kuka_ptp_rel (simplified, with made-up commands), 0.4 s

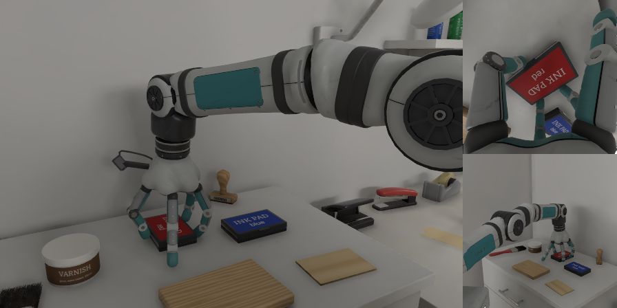R joints -64 71 28 -2 74 109, 415 704 881, 9 10 -99, 70 -71 -1, 81, tips 0 -48 146, 106 -35 135, 28 40 147, -28 40 147, -104 -34 137. Torso joints 608. Camera -162 411 1202, 92 28 -27, 29 -96 0

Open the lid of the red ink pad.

PTP_REL {A1 3.90, A2 -6.72, A3 12.47, A4 12.97, A5 -8.68, A6 -7.32}
GRIP(64.6)
SET_thumb({thumb_x 0.0, thumb_y 1.7, thumb_z -0.6})
SET_index({index_x -3.7, index_y 2.2, index_z 3.4})
SET_middle({middle_x -1.4, middle_y -3.3, middle_z -1.1})
SET_ring({ring_x 0.8, ring_y -2.4, ring_z -1.2})
SET_little({little_x 2.8, little_y 0.6, little_z 2.4})
